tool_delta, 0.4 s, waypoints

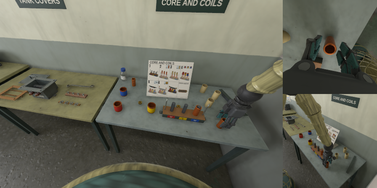R 495 576 377, -1 100 0, -19 0 -98, 57. Base. Camera 641, 0 68 73, 100 0 0

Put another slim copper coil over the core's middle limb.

R501500500500500500472 B500500500
